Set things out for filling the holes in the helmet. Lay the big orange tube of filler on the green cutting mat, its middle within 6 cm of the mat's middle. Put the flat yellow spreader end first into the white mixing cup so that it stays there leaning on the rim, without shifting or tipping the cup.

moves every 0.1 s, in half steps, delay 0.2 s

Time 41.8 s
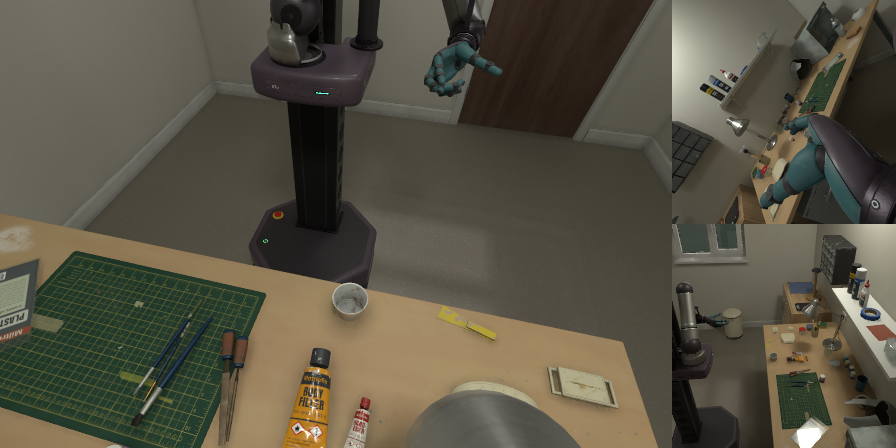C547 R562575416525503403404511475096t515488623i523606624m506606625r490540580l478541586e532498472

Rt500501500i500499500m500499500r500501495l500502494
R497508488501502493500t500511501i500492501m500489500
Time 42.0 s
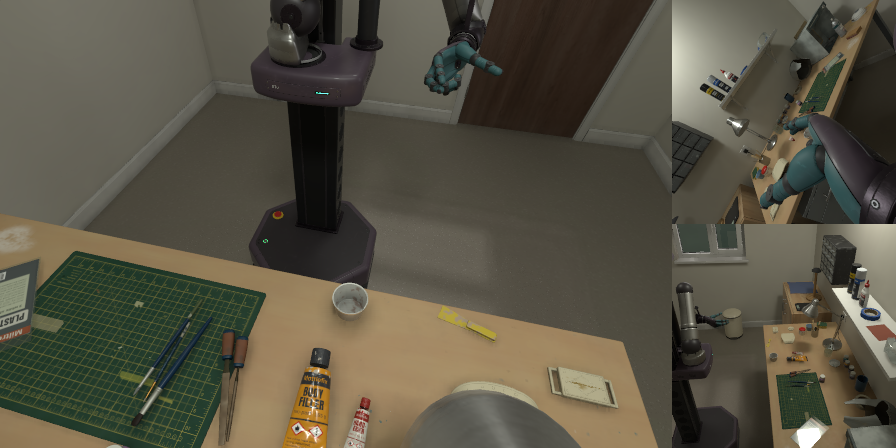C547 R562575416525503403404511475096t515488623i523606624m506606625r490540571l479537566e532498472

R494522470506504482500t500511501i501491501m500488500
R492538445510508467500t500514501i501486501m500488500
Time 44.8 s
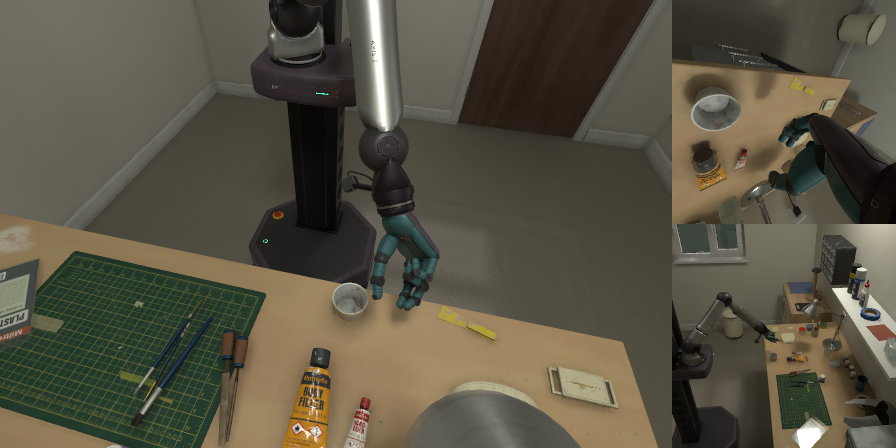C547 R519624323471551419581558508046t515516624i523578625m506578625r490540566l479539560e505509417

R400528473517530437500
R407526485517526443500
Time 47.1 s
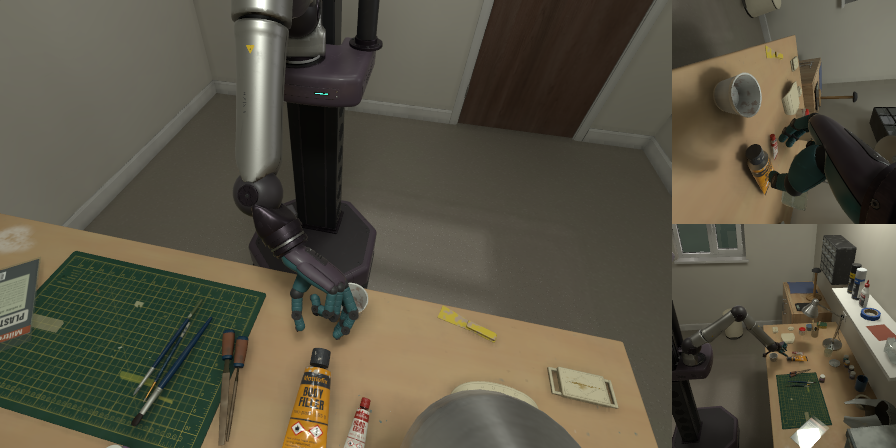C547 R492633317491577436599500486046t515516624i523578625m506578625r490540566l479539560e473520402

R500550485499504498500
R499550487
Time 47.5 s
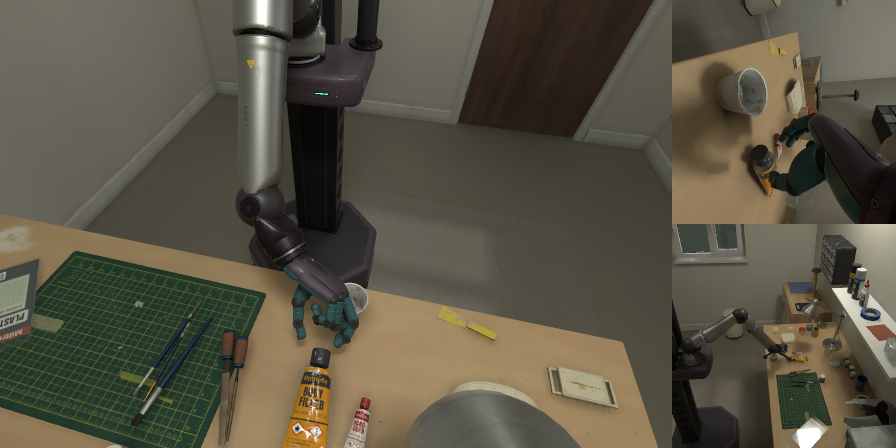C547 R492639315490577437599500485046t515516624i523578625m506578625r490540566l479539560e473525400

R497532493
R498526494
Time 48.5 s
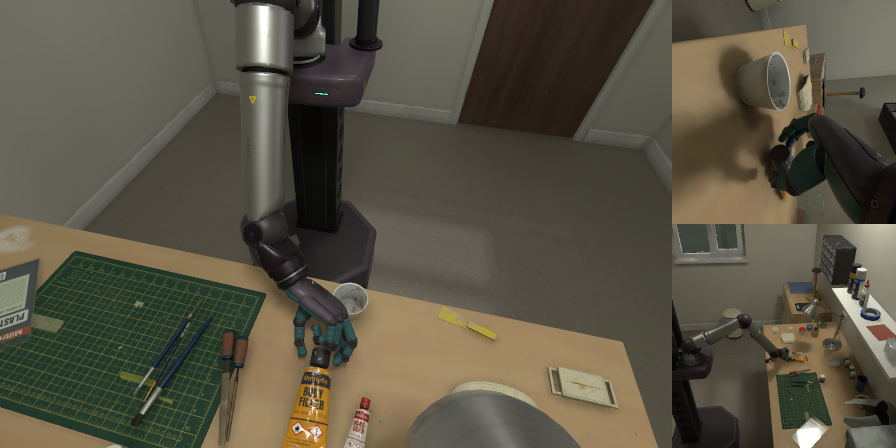C547 R492649312490577436599499484045t515517624i523577625m506577625r490540566l479539560e472534396

Ri500496500m500496500
Rt500503500i500496500m500496500
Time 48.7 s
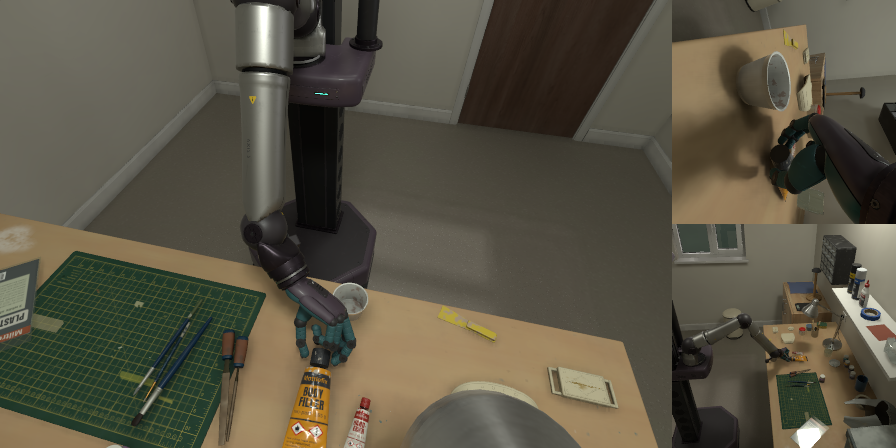C547 R492649312490577436599499484039t515520624i523573625m506574625r490540566l479539560e472534396

Rt500503500i500496500m500496500
Rt500503500i500496500m500496500
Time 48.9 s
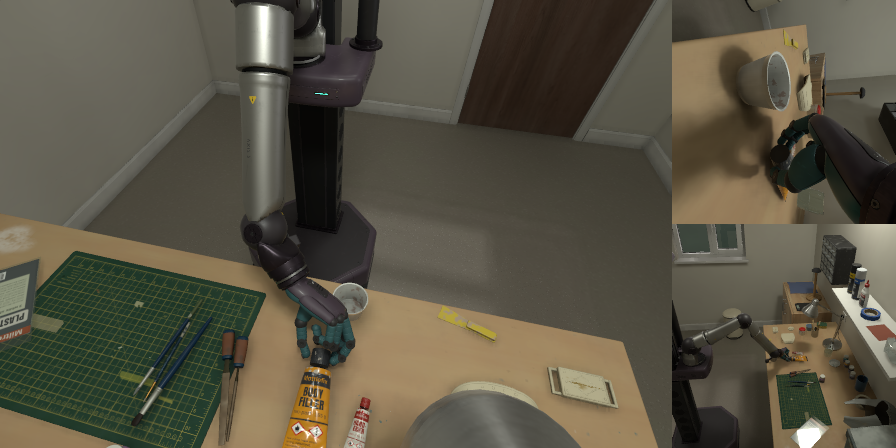C547 R492649312490577436599499484033t515523624i523571625m506571625r490540566l479539560e472534396

Rt499500500i500496500m500496500
Rt500504500i500499500m500499500
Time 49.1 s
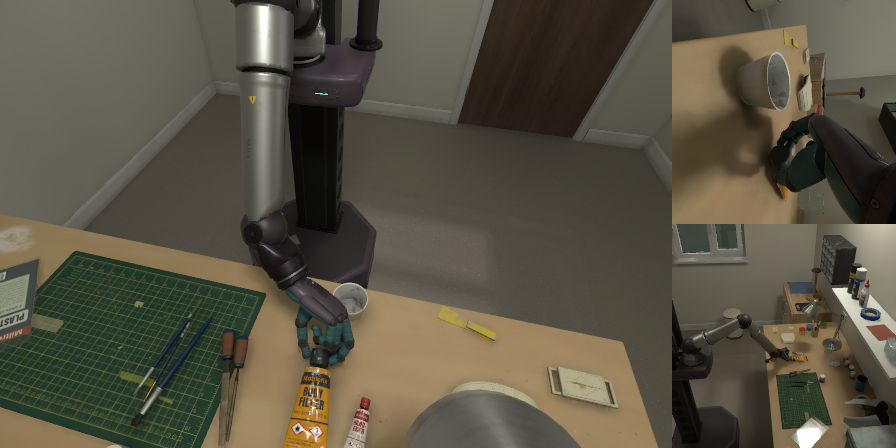C547 R492649312490577436599499484030t515524624i523569625m506569625r490540566l479539560e472534396

Rt501516496i499494498m500495498r500500498l500500498
Rt503526492i499490497m500490496r500500497
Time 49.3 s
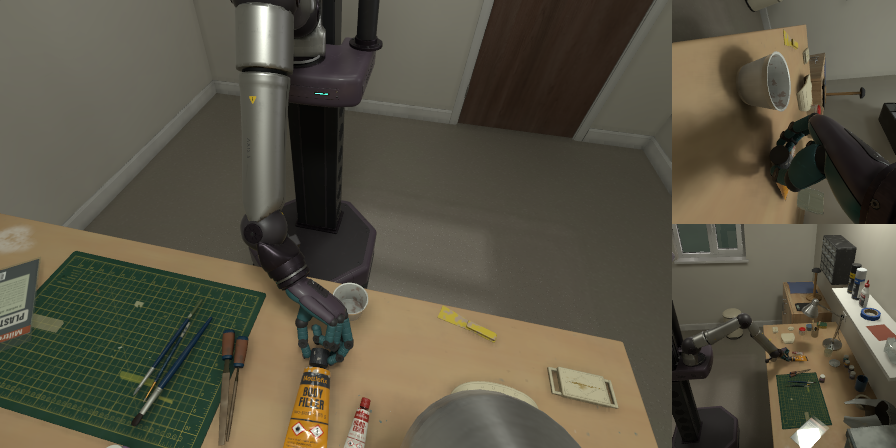C547 R492649312490577436599499484028t515524624i523567625m506567625r490540566l479539560e472534396

Rt503528490i499487496m500488495l501500497
Ri499486496m499486495r500500497
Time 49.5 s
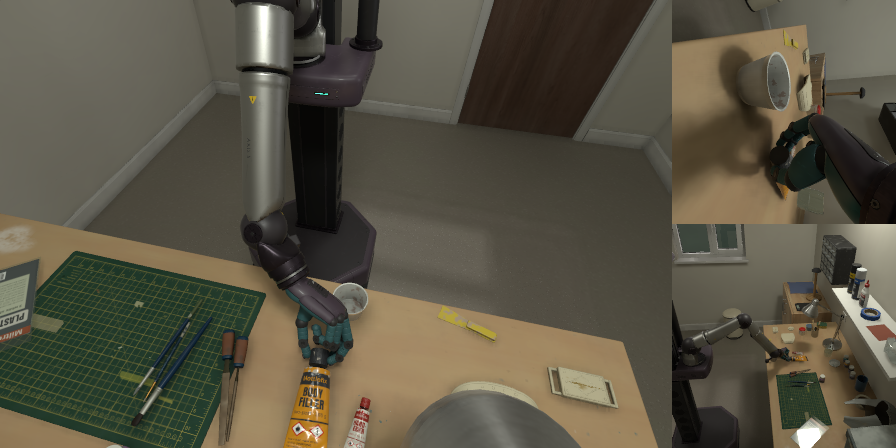C547 R492649312490577436599499484028t515524625i523567625m506567625r490540566l479539559e472534396

Ri498485496m499486495r500500497l501501498
Rl501500498
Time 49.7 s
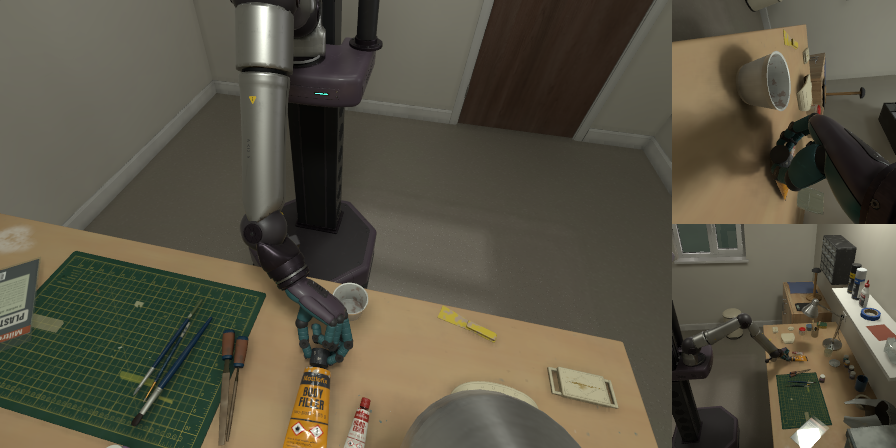C547 R492649312490577436599499484025t515527624i524567625m506567625r490540563l479539557e472534396

Rr500500497l500500498
hold
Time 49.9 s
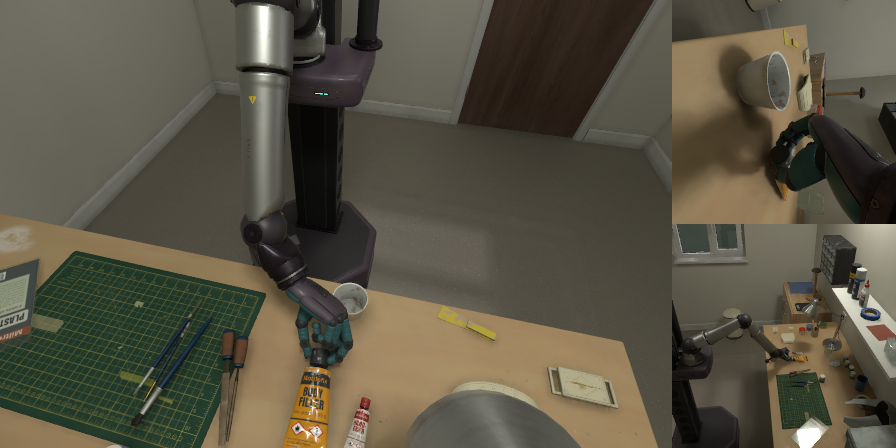C547 R492649312490577436599499484025t515527624i524567625m506567625r490540561l479540556e472534396

Rt503527491r500501497l500500498
R497490499
R498476494r500501498l500501498
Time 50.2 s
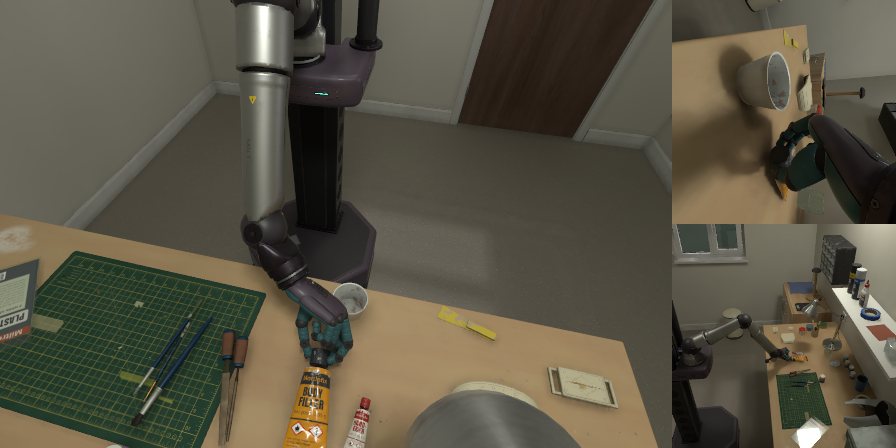C547 R492649312490577436599499484025t515527624i524567625m506567625r490540559l479540554e472534396

R496458491
R496440486
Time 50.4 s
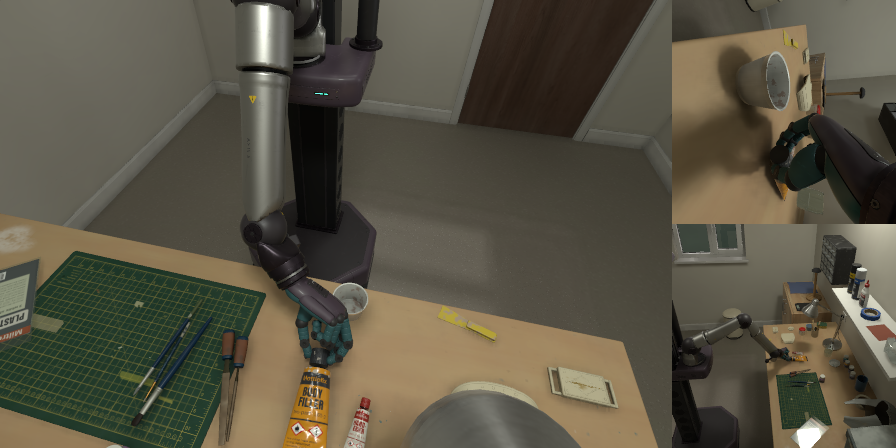C547 R492649312490577436599499484025t515527624i524566625m506566625r490541558l479540553e472534396

R493424483r500501499l500501499
R487408479
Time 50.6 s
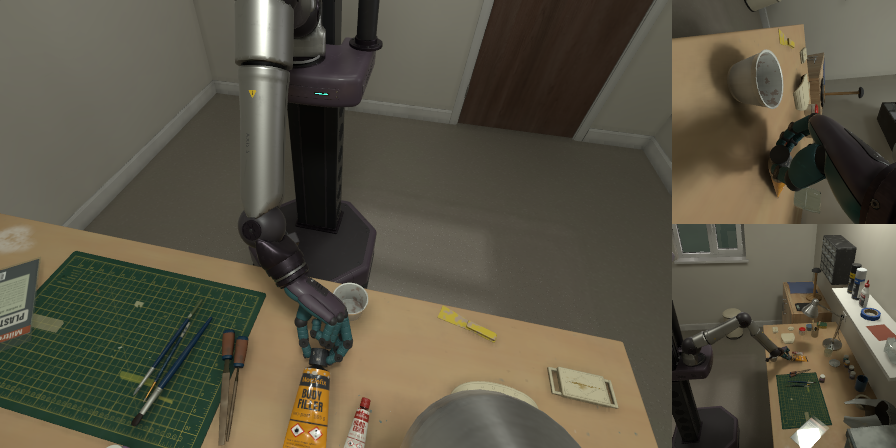C547 R492645311490577437599499484024t516527624i524566625m506566625r490541557l478541552e473532396

R483396479498502501500
R478388479m500489495r499502499
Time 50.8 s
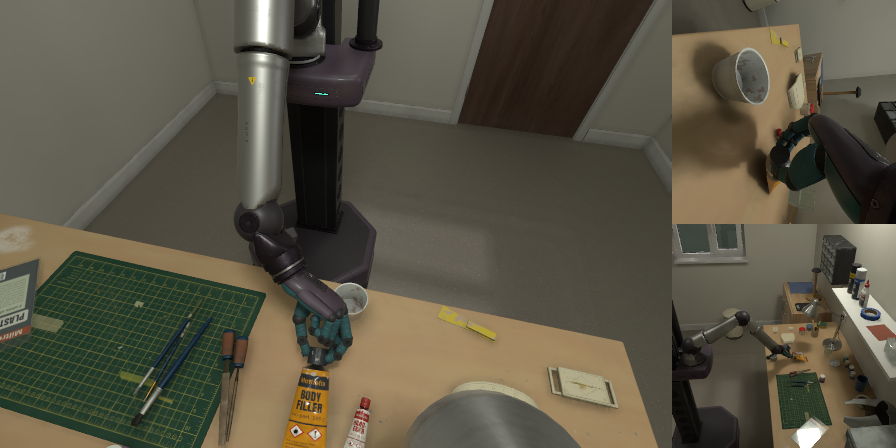C547 R491639309490577437599499484024t516527624i524566625m506565625r490542556l478541551e473529398

R469386483498504501500
R454390489496504502500
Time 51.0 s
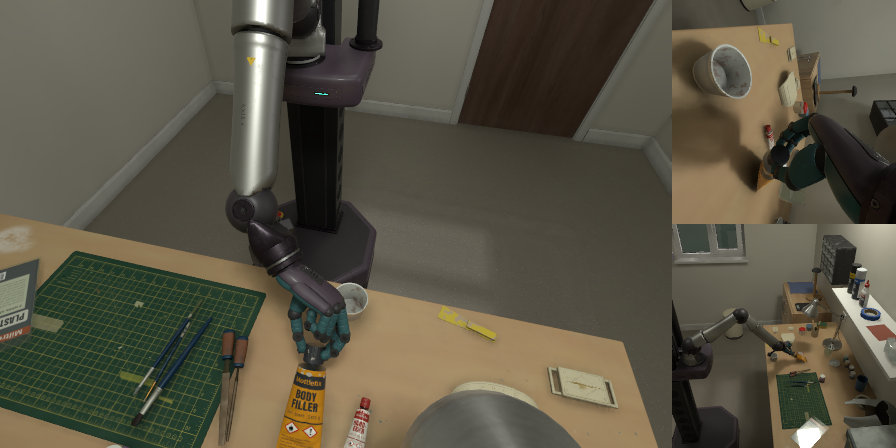C547 R490631307490576436599499483023t516527624i524567626m505564625r490542556l478542551e473525400

R431402501
R407422516496502502500i497484495
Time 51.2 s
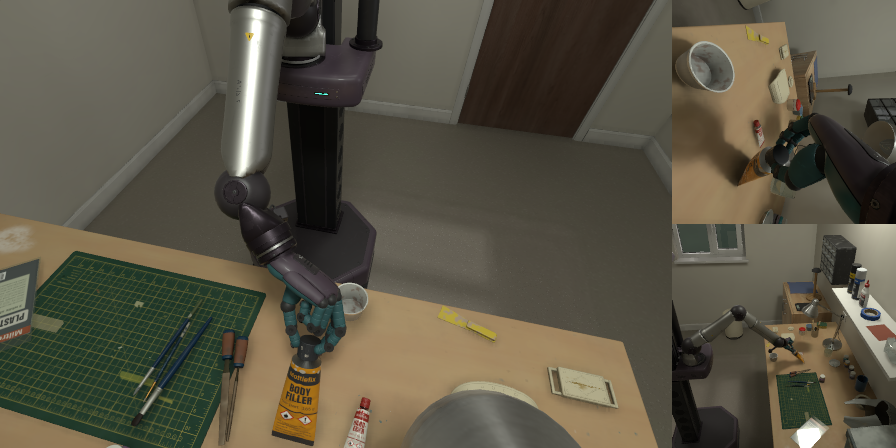C547 R487622306489576436598500483023t516528624i524567626m505564625r490543556l478542551e474520402

R386448529496504502500
R374470540
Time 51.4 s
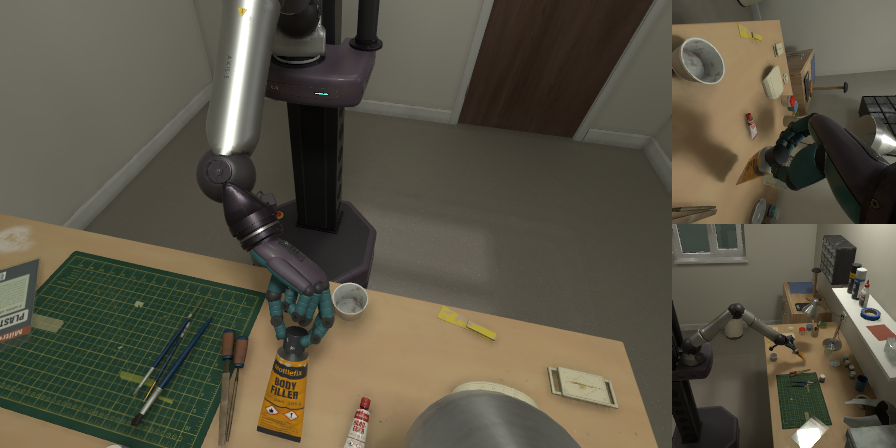C547 R482614306488575435598500482022t516528624i524567626m505564624r490543556l478542551e473515405

R369484544496502500500
R367492550496502500500
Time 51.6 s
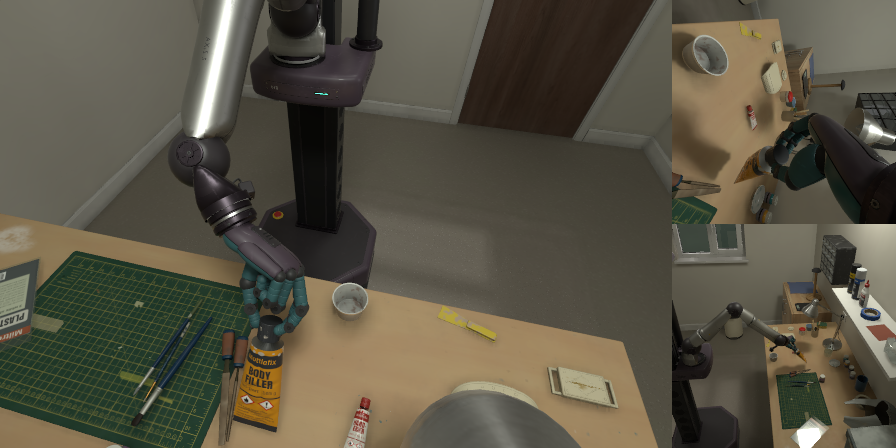C547 R473610308487575435598500481022t516528624i524567626m505564624r490543556l478542551e471512408

R367494550
R367494550496504502500
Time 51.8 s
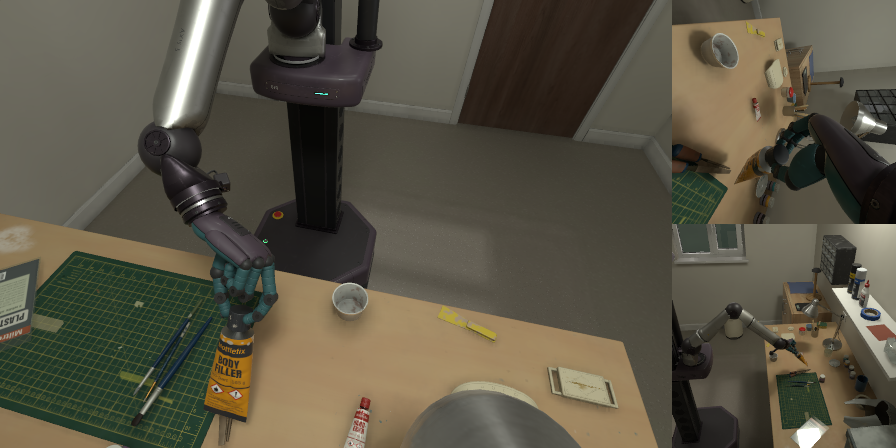C547 R462609311487574434598500480022t516528624i524567626m505564624r490543556l478542551e466510409

R367496550
R369496549
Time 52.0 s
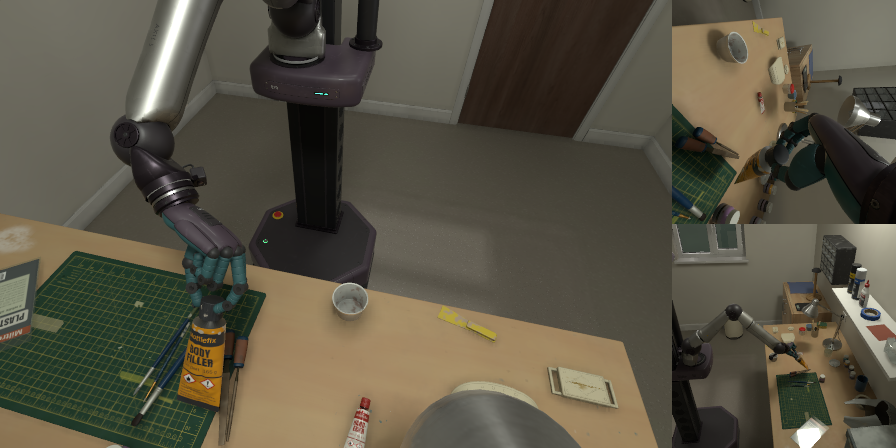C547 R451609315487574434598500480022t516528624i524567626m505564624r490543556l478542551e461510410

R369498549496502502500
R369500549496502502500
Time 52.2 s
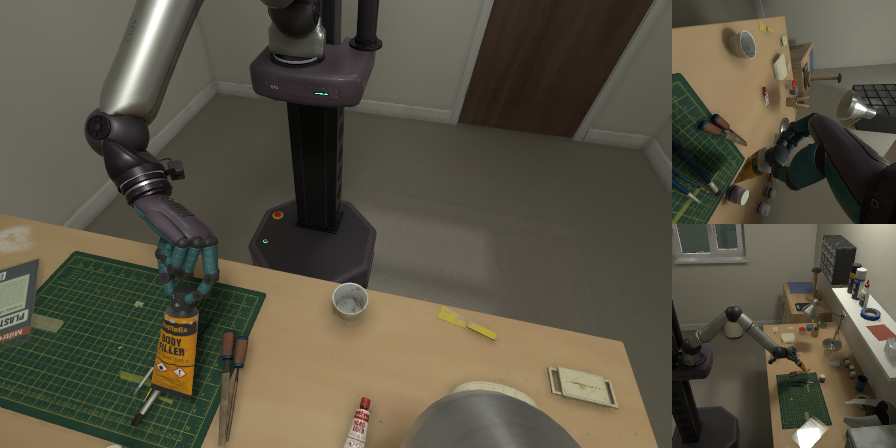C547 R441609319486573433598500479022t516528624i524567626m505564624r490543556l478542551e457510412

R373506549496504502500t501525491i498483494m500491496
R379512547
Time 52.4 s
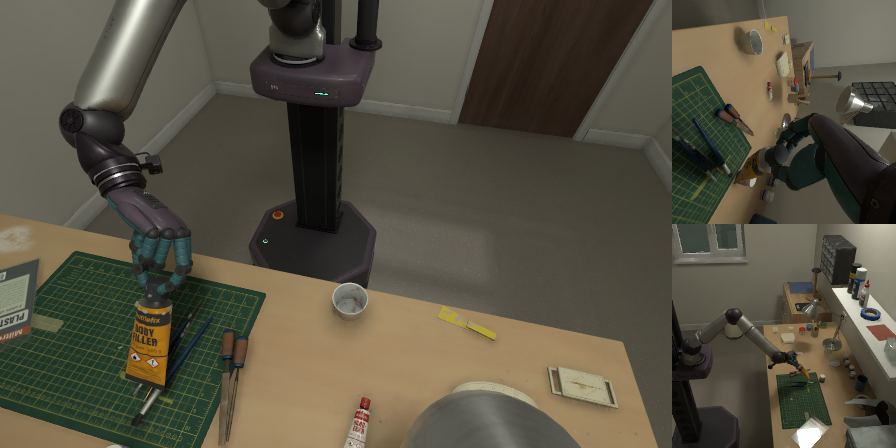C547 R433609322485573433598500478022t516528624i524567626m505564624r490543556l478542551e452510412

R390520542
R406522535496502502500
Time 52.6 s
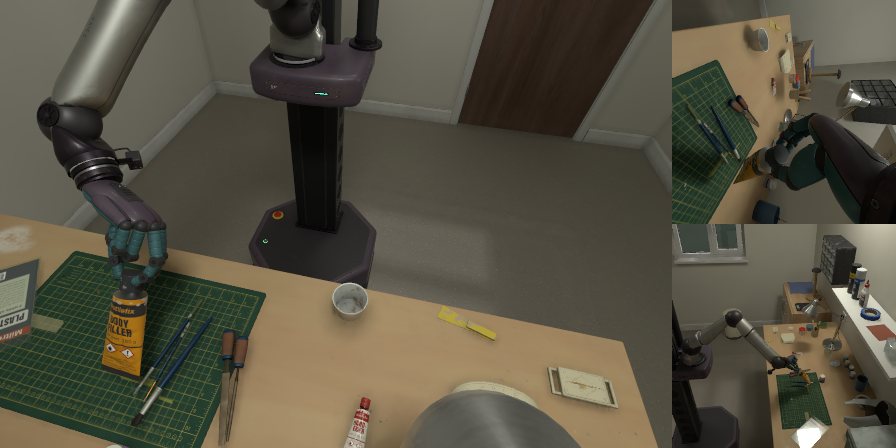C547 R420609326484572433597500477022t515528624i524567625m505564624r490543556l478542551e447512413

R424522530
R443518524
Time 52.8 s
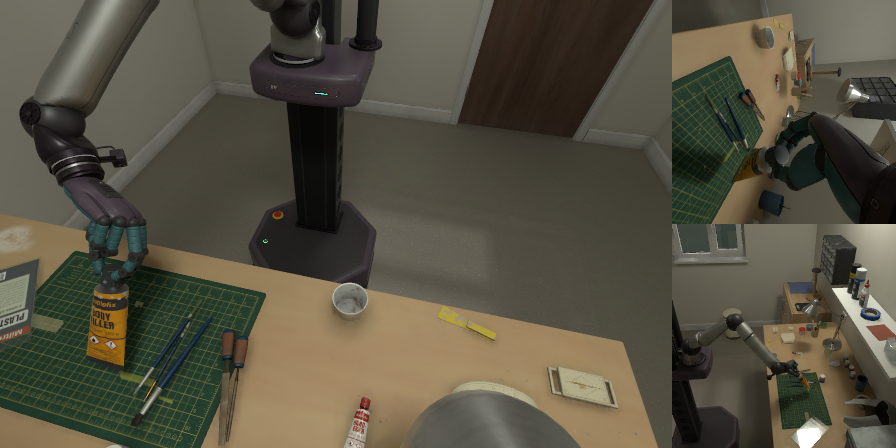C547 R413611329484572432597500477022t515528624i524567625m505564625r490543556l478542551e443514413

R461512516
R478506509
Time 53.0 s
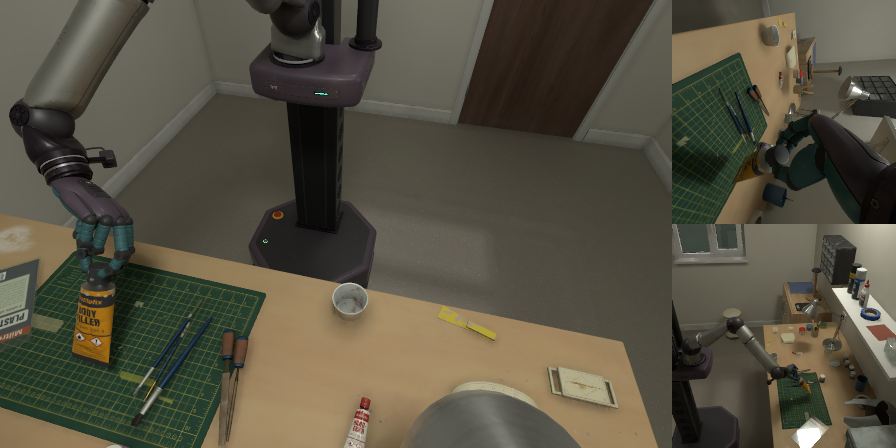C547 R405613332483571432597500476022t514528624i524567625m505564625r490543556l478542551e439517413

R492502506
hold
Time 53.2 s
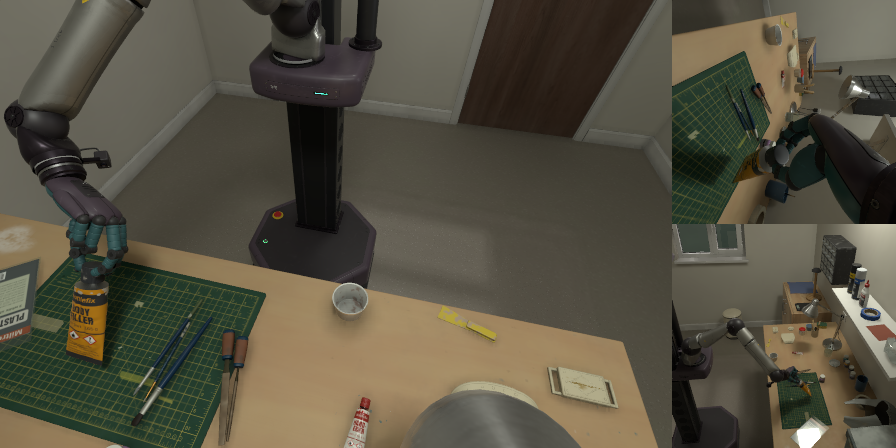C547 R402614333483571432597500476022t514528624i524567625m505564625r490543556l478542551e436518414

hold
Rt504526491
